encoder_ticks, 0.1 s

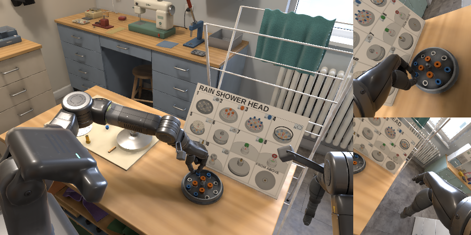R joints 109 49 -58 87 -101 97 -158, 558 -277 254, 0 0 -100, 97 24 0, 96, tips 15 -12 123, 21 106 124, 4 106 125, -13 107 122, -28 104 102. L joints 112 37 -103 96 79 -52 36, 584 96 35, 0 0 -100, -87 49 0, 0, tips 15 -35 124, 17 -55 126, 7 -44 71, -10 -41 63, -22 -40 56. Torso joints 190. Base. Camera 61 -323 748, 57 58 -58, 73 -68 3
3289,2602,1391,3042,904,3147,254,96,15,-12,123,21,106,124,4,106,125,-13,107,122,-28,104,102,3322,2470,875,3142,2952,1457,2456,0,15,-35,124,17,-55,126,7,-44,71,-10,-41,63,-22,-40,56,190,0,0,2048

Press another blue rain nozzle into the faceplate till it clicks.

3291,2604,1392,3046,905,3148,256,96,15,-12,123,21,106,124,4,106,125,-13,107,122,-28,104,102,3349,2475,891,3146,2970,1419,2469,17,15,-25,124,15,-71,126,7,-44,75,-10,-40,66,-22,-40,58,190,0,0,2048
